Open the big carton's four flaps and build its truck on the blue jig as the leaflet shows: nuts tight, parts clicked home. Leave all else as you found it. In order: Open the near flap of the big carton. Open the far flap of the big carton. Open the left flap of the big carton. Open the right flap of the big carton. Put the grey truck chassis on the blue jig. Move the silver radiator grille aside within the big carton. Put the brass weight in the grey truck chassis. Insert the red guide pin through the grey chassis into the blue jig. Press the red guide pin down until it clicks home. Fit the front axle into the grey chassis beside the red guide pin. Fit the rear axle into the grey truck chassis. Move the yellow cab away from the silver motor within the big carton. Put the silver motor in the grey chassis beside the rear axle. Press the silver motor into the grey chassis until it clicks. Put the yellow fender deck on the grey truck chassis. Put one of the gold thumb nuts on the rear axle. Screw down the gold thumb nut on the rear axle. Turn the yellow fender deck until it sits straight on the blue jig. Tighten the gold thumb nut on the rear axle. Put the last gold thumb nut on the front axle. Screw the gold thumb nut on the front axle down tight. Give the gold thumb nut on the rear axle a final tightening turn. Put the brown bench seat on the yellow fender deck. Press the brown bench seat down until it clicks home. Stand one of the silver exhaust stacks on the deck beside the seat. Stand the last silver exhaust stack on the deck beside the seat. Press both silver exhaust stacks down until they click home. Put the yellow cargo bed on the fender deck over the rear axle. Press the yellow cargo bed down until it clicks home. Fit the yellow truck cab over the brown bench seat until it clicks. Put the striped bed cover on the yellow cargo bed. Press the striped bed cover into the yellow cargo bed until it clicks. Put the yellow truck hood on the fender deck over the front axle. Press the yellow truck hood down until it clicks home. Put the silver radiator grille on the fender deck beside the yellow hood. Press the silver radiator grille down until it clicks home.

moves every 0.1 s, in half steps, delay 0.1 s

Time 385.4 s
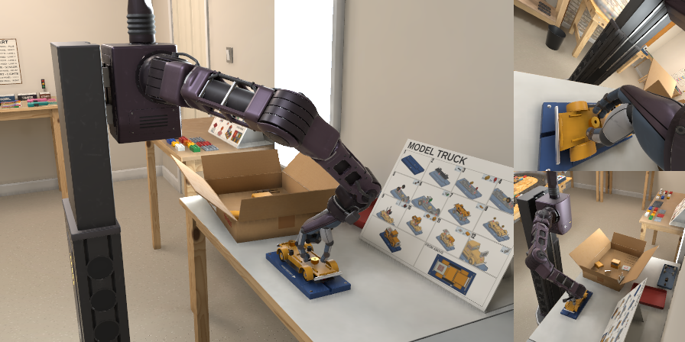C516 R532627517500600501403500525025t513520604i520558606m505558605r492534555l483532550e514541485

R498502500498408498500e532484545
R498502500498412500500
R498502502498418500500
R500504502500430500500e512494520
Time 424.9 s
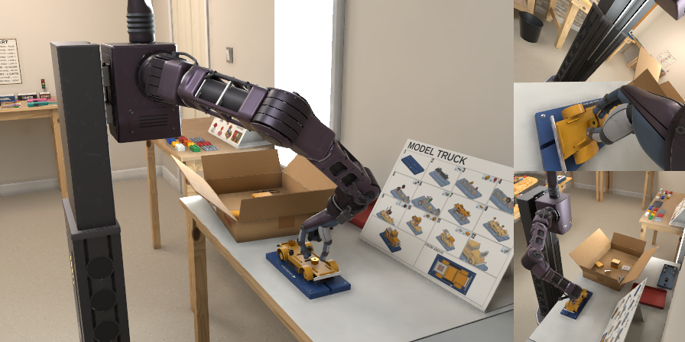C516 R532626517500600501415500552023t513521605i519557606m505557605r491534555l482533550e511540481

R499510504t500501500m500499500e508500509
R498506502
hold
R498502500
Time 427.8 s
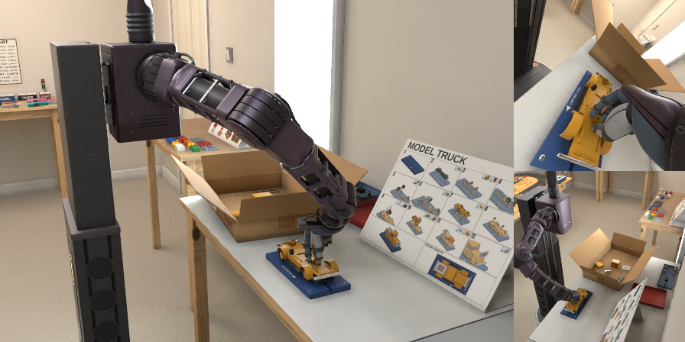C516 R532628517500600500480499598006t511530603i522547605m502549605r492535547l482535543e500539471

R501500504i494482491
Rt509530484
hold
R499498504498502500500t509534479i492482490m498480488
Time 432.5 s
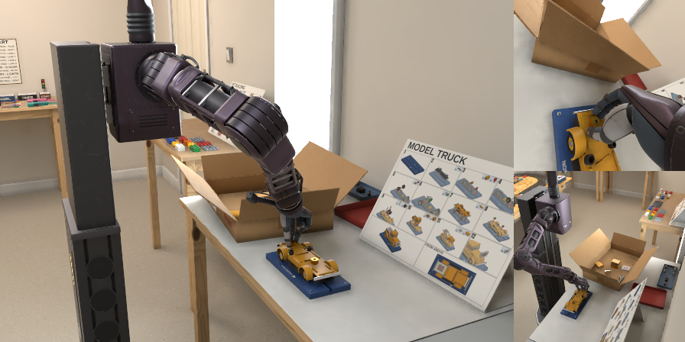C516 R521628543500600500541500591021t512522605i520556605m505556605r492534555l482533550e499543471

hold
hold
Ri501501501
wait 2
R498504500500502500500t500506500i500495500m500495500
R498506500498504500500
R498506500498510500500t500506500i500494500m500495500
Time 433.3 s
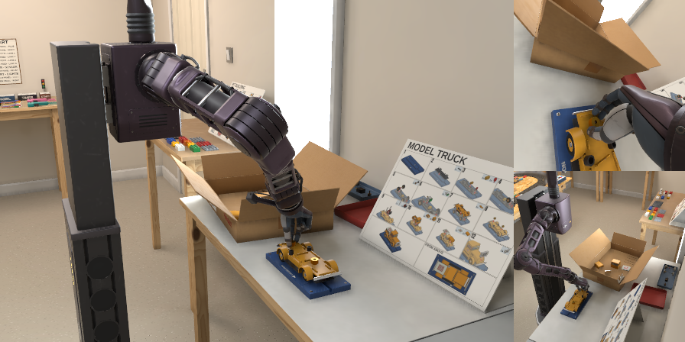C516 R521628543500600501542499591017t512524605i520554606m505554605r492534555l482533550e499543471

R498508498498514500500t500501500i500493500m500495500
R500508498498522500500t501501499i500493499m500495500
R500508498498528500500i499492499m500495500
R500508498498520500500t501505499m500499499
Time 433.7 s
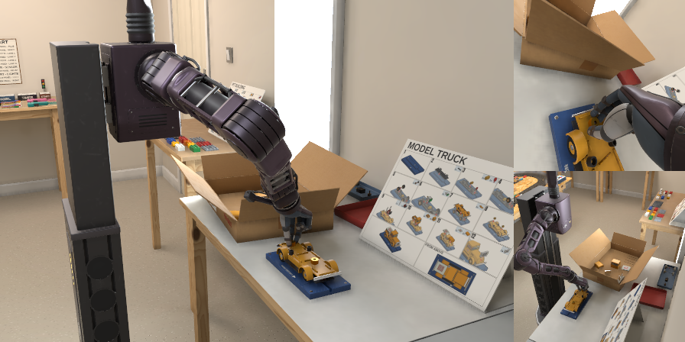C516 R521628543501600501553499585013t512524605i521550606m505550606r492534555l482533550e498544470

Rt501510498i499497499m500497498l500500499
R499508496498502500500t502515496i499496498m500495497r500500498l501500498
Rt502517495i498495498m500493497
Ri498494498r500500497l501500498
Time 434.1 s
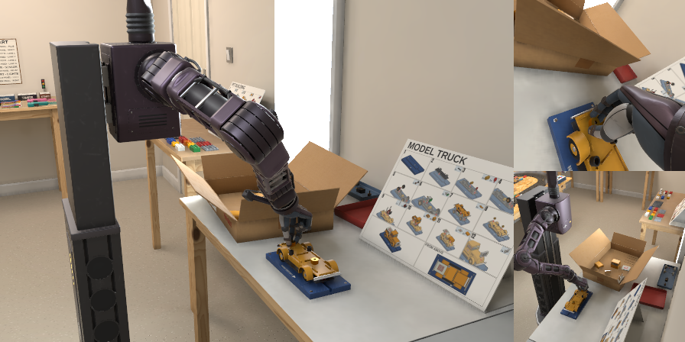C516 R521628543501600501558499582011t512525605i521548606m505550606r492534554l482533549e498545470

Rt502517495i498492497m499492496l500500498
R500508498498508500500t504526490i497488495m499487493r500500498l500500498
R500508498498518500500t506535482i496483492m499482490r500500498l500500498
R500508498498532500500t506536482r500500498
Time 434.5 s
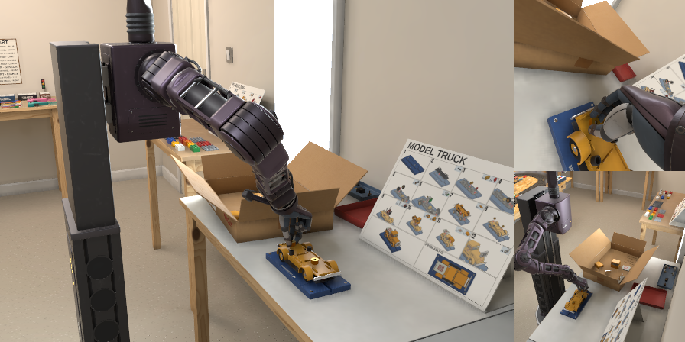C516 R521628543500600501561499579009t512527605i520547605m505549605r492533552l482533547e497545470

R500506498498542500500t504534482m499482490r500500498l500501498
R501504496498548500500t502532483m501481489r500500498
R501504496498548500500t500530484r500500498l500501498
R501504496498534500500
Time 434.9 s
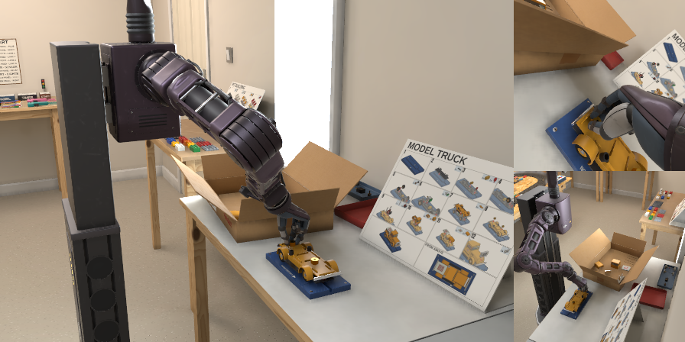C516 R520628543500600501581499559005t515530604i520546605m504550605r492533550l482534545e497549471

R501504496498516500500
Rt499530484r500501499l500501499
hold
hold
R499504496500510500500t500535480i496483492m500478487r499501499
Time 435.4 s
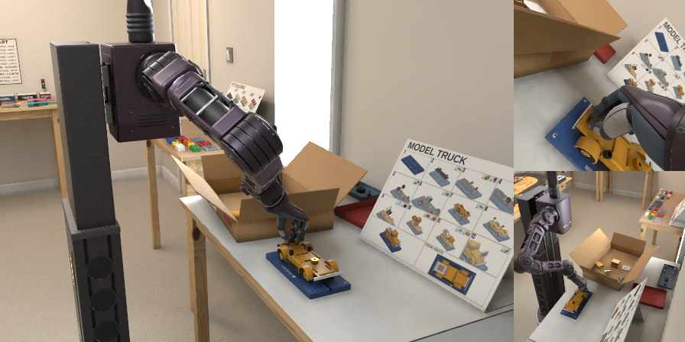C516 R521628543500600500587499550005t515530604i520546605m504550605r492534548l482535543e497551472

R500504498500522500500t501538475i496481490m500476484e508510509
R500504498498536500500t501540474i495480490m499474484
R498504498498544500500t501540473i495482490m499474483r500501500
R500504498498546500500i495482491
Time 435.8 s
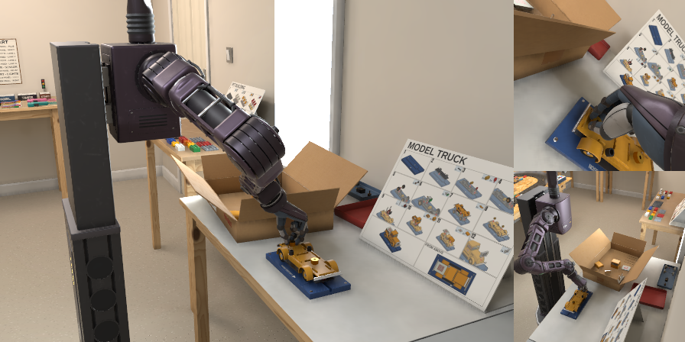C516 R521628543501600501593499537005t514530604i520544605m505550605r491535547l482535543e499553474

R499504496498542500500i496484491
R499504494498528500500i496486493m498472482
hold
Ri497488494m498470481r500501499
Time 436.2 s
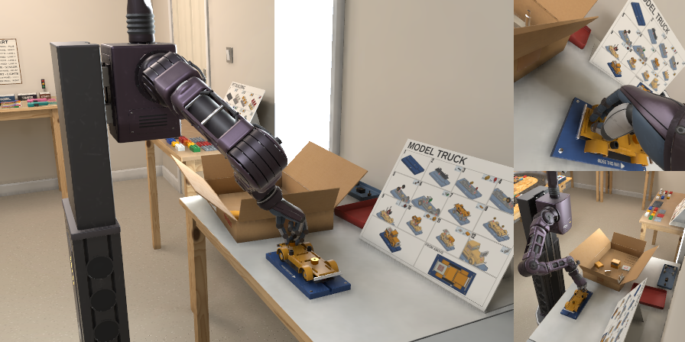C516 R520628544501600500599499511004t509530604i519541603m505552606r492536547l482535543e500559478

Rt507540474i497490495
hold
R499504494t503523490i499495497m499483492
R499502496498498502500t501500500i501500500m500499500r500499500
R500502498t500498500i501502500m500502500
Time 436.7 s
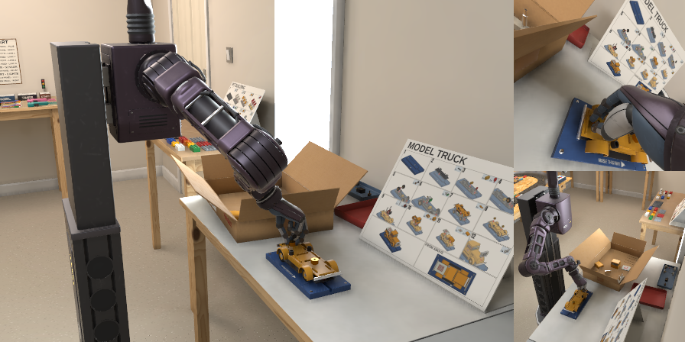C516 R520628544501600500599499510004t509530604i519540604m505553606r492536547l482535543e500559478

R500502500500496500500t500496500i500503500m499503500
R500500500500496500500t501491499i501512500m500509499r500500501l500500501
R500500498500494500500t502490500i501517501m500509499r500499503l501498502
R499498496t503494500i499519500m500504499r500499506l500498504
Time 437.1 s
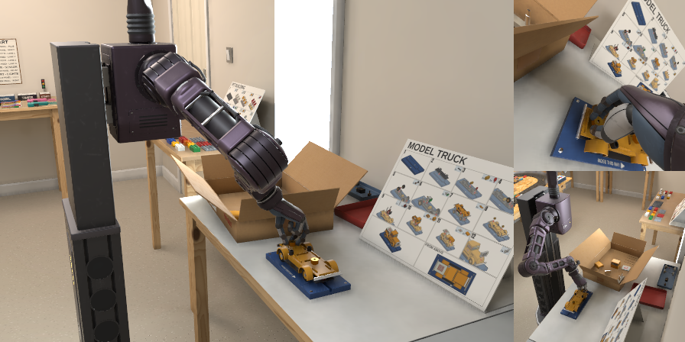C516 R520628544500600500599500513012t509526604i520544604m505557606r492535547l482535543e500559477

R500498498500496500500t502498501i499511501m500498500l500499503
R500490500500496500500i499502501m500496500l500500502
R500478502i500497501m500497500r500500502l500500501
R498468502r500500502l500500501
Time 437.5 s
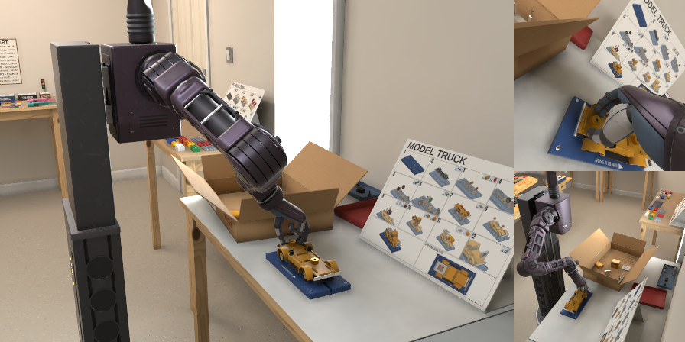C516 R521627543501600500599499516028t512520604i520562605m505559605r492534553l482533547e499557476

R498466502l500500501
R498474502l500500501
R500486502r500500501l500500501
R500494502l500500501
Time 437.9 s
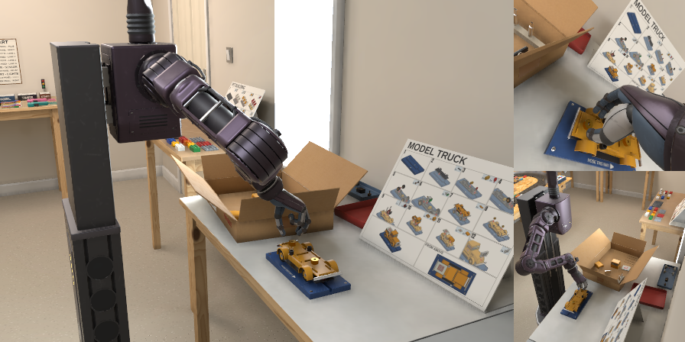C516 R520621543501600501599499516026t512520605i520558605m505558605r492534554l482533548e499554475

Rl501500502
hold
hold
R499472504498490500500t501489500i500512500m500512500
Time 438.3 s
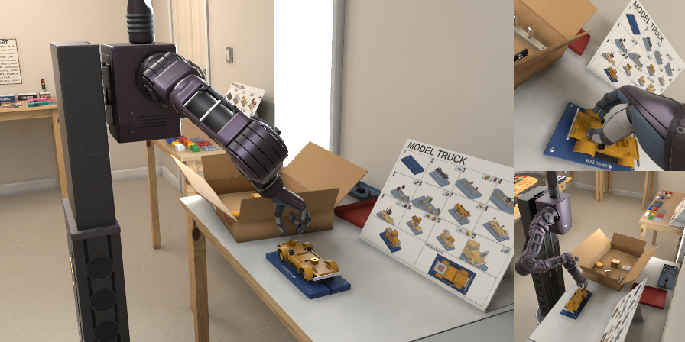C516 R521620543501600501599499516026t512520605i520558605m505558605r492534555l482533550e499554475

R498448511498480502500t501485500i500515500m500515500
R499444516500468502500
R498458521501460504500
R498468523501452504500
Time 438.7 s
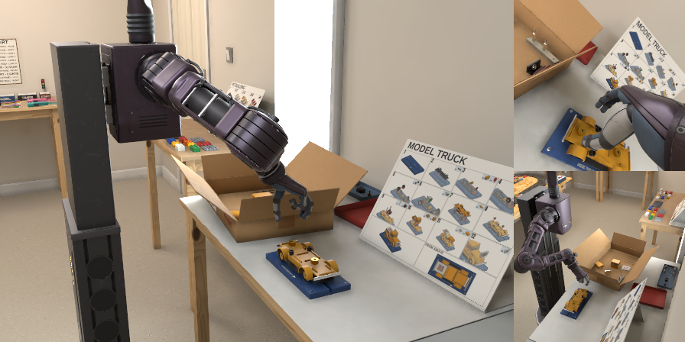C516 R520611545499600500594501533053t513507605i520572605m505572605r492534555l482533550e499549473

R498474525503448504500
R498480525503446504500
R499484527501444504500
R499486527501442504500
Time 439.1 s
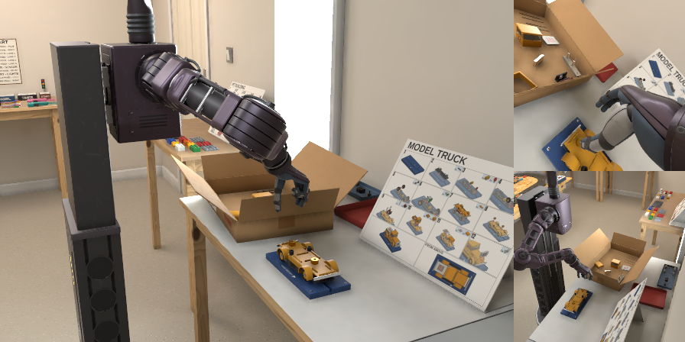C516 R520607550496600500576503565056t513505605i520573605m505573605r492534555l482533550e498543470

R499488529501442506500
R499490529501442506500e518490511
R499490529503440504500e523490516
R499488527503440504500
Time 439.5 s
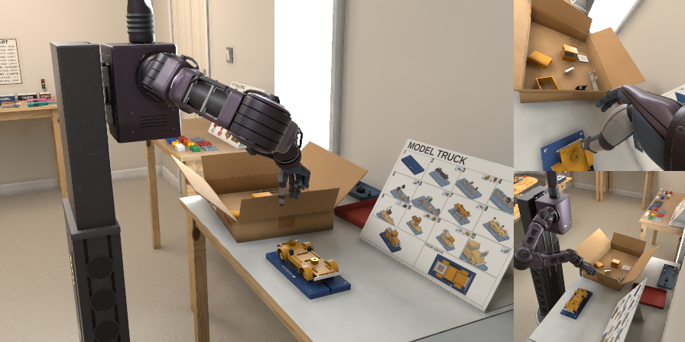C516 R520604556493600498542504591056t513505605i520573605m505573605r492534555l482533550e501541472

R499488527501442504500
R497488529501440504500
R497490529501440504500
R497488529501440504500
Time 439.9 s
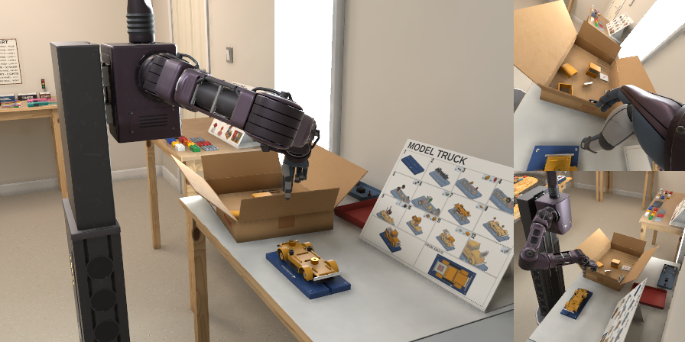C516 R519602561492600496501504600056t513505605i520573605m505573605r492534555l482533550e507541477

R497488529501440506500
R497488529501440506500
R497490529501440504500
R497488527501442504500
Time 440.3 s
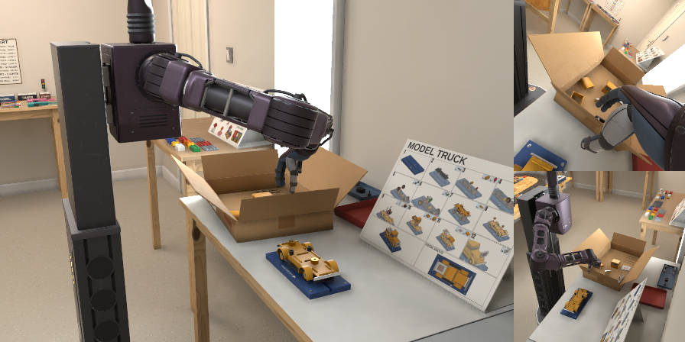C516 R519599566490599493459502591056t513505605i520573605m505573605r492534555l482533550e515543486

R495490527501444504500
R496492523500452502500
R497492519500462502500e524490543
R498494511500480500500
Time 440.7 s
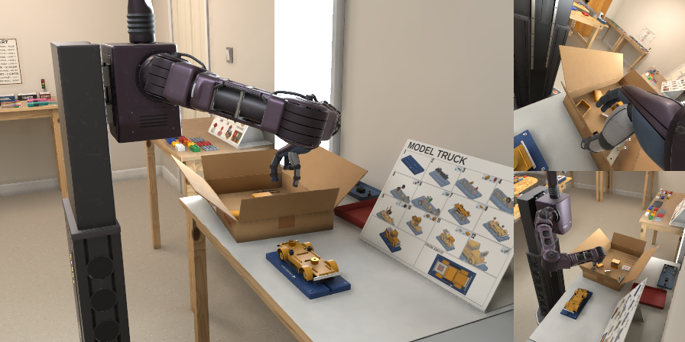C516 R519598571491599490428500569056t513505605i520573605m505573605r492534555l482533550e521546498

R498498502500494500500
hold
R498500500
hold
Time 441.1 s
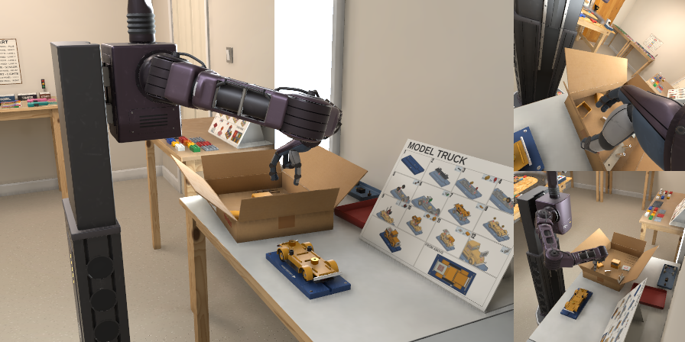C516 R519597572491599490424500565056t513505605i520573605m505573605r492534555l482533550e523544501

B504500500
B515500501
B527500502
B532500502
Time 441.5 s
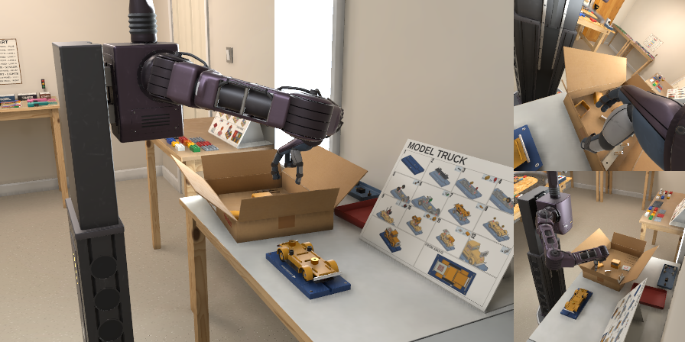C516 R521597573492599490424500565056t513505605i520573605m505573605r492534555l482533550e526544503

B525500501
B512500500
hold
hold
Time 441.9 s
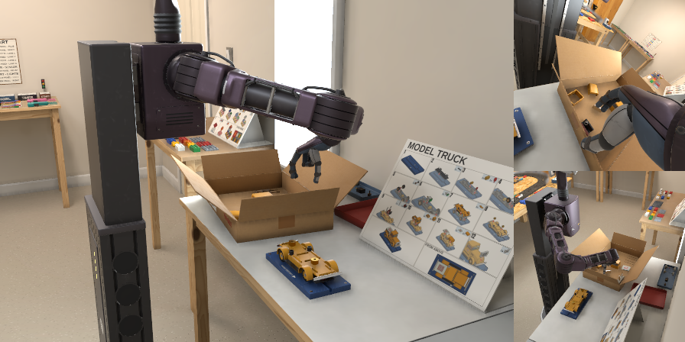C516 R532598578491599490424500565056t513505605i520573605m505573605r492534555l482533550e535544507

hold
hold
hold
hold
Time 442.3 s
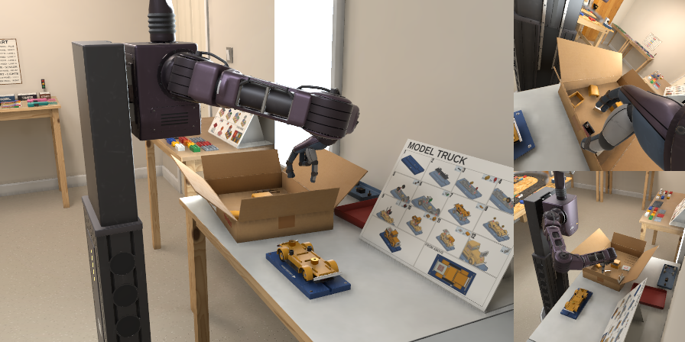C516 R530597577491599490424500565056t513505605i520573605m505573605r492534555l482533550e535544507

hold
hold
hold
R498500502500498500500
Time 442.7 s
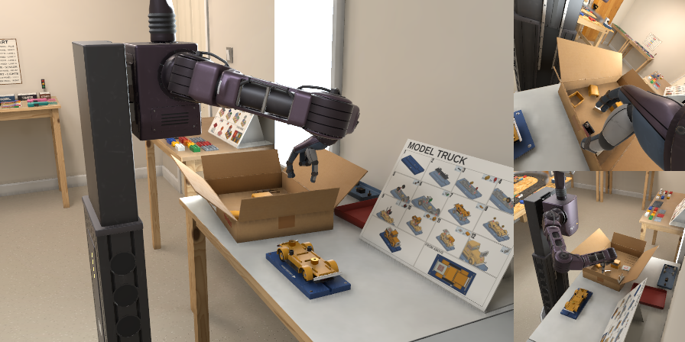C516 R530597577491599490424500565056t513505605i520573605m505573605r492534555l482533550e535544507

R497506509498484500500e509494519
R495512515498468500500e522480547
R492518522496454501500e528472566
R492520526496446499500e529468582
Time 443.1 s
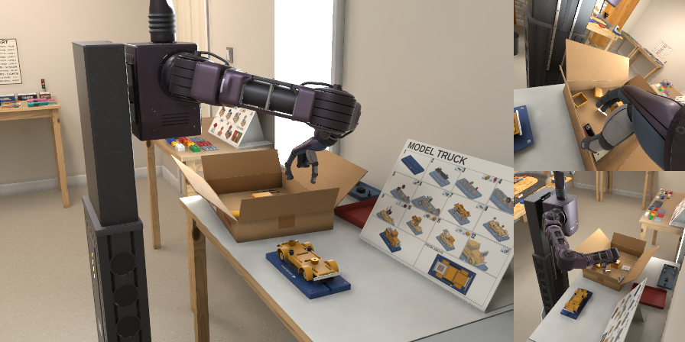C516 R530599579493599488415500553056t513505605i520573605m505573605r492534555l482533550e537542512

R490522526496440499500e524470591
R490522526496438501500e519466596
R490522526496438501500e511468600
R490522526496440499500e504470601
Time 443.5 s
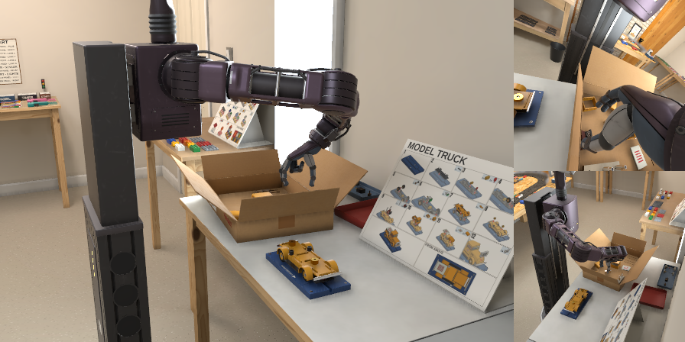C516 R529604584498599483401501512056t513505605i520573605m505573605r492534555l482533550e542536530

R490524524496440499500e496472602
R490528522496442499500e489480599
R492536522496448501500e483492590
R493548519498456500500e482516572
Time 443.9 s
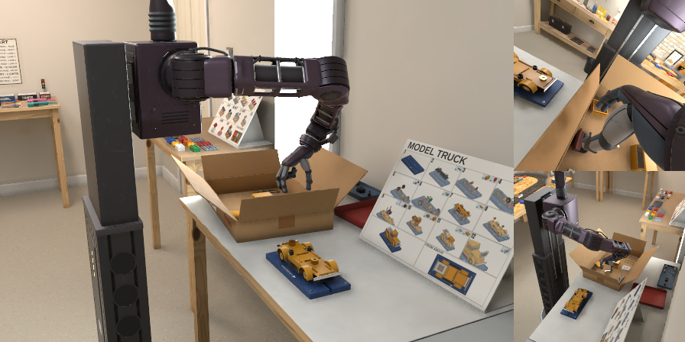C516 R527610589506598481404500470056t513505605i520573605m505573605r492534555l482533550e542531551

R494558511500472498500e486534545
R497556505e490538522
R498536500500498500500e494526509
R498516500e496512503
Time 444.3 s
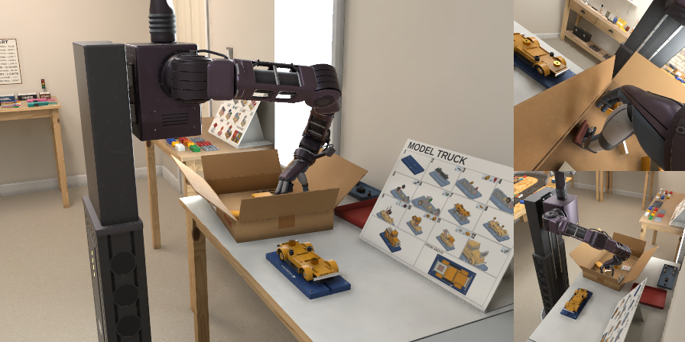C516 R527621591509598482411500455056t513505605i520573605m505573605r492534555l482533550e539536562

Re499502504
R496500501
hold
hold
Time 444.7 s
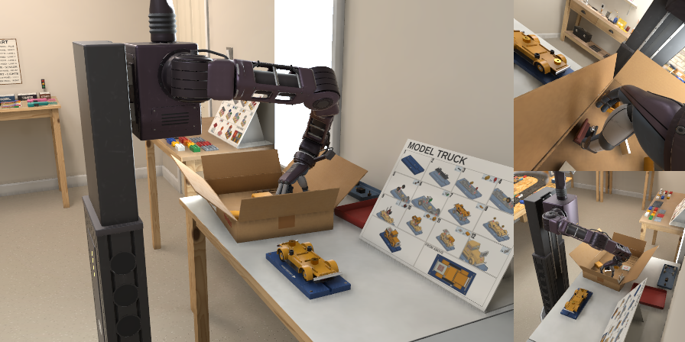C516 R527622591509598481411500455056t513505605i520573605m505573605r492534555l482533550e538538563

hold
R498504500
R498514498500500498500
R498528498
R498542500
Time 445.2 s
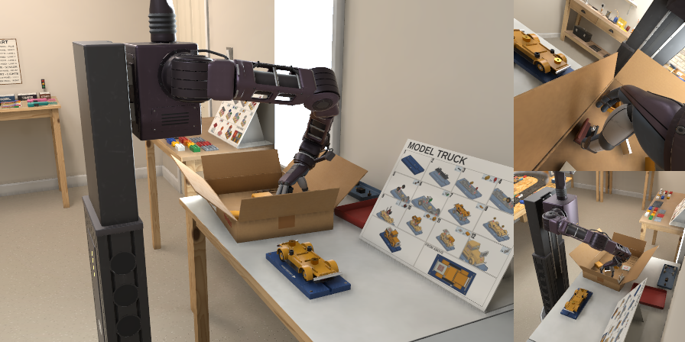C516 R527623591509598481411500455056t513505605i520573605m505573605r492534555l482533550e538539563

R496550501
R496550501
R498540500
R498530500
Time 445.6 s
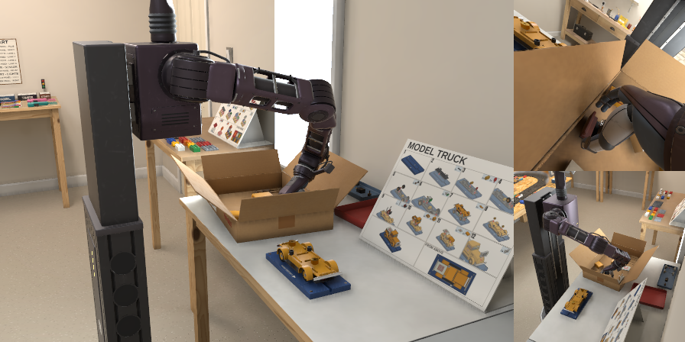C516 R527633590510598481411500455056t513505605i520573605m505573605r492534555l482533550e536547564

R498514502
hold
R498500500
hold
